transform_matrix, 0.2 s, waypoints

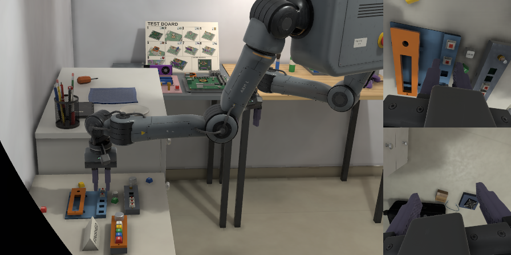R 463 -26 875, 0 0 -100, 0 -100 0, 94. L 303 649 849, 0 0 -100, -41 -91 0, 25. Base. Camera -1063 1198 1641, 78 -50 -37, -52 -85 4
right matrix: 1.000 0.000 0.000 0.463 0.000 -1.000 0.000 -0.026 0.000 0.000 -1.000 0.875; gripper: 0.094
left matrix: 0.910 -0.414 0.000 0.303 -0.414 -0.910 -0.004 0.649 0.002 0.004 -1.000 0.849; gripper: 0.025
base: 0.000 0.000 0.000

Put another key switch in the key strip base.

right matrix: 1.000 0.000 0.000 0.463 0.000 -1.000 0.000 -0.026 0.000 0.000 -1.000 0.876
left matrix: 0.912 -0.411 0.000 0.302 -0.411 -0.912 -0.001 0.649 0.000 0.001 -1.000 0.847
base: 0.000 0.000 0.001
